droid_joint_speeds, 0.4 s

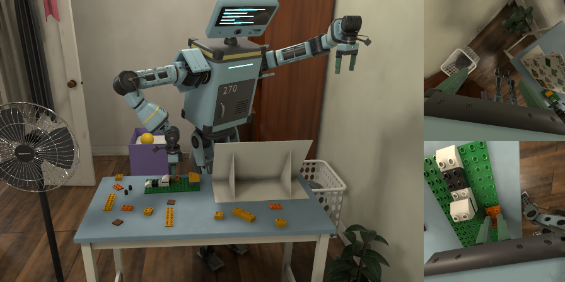R joints 58 96 -111 130 40 -42 -1, 131 -441 32, 1 -1 -100, -83 55 -1, 13. L joints 122 35 -81 68 98 -115 36, 530 282 513, 0 0 -100, 0 -100 0, 110. Torso joints 501. Base. Camera 1421 -1270 828, -71 59 -38, 64 77 0

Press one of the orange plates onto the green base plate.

[-0.02, -0.06, -0.02, -0.07, -0.04, 0.04, 0.04, 0.88, 0.00, -0.01, 0.00, -0.01, 0.00, 0.00, 0.00, 0.00, -0.001, 0.000, 0.000, 0.000]
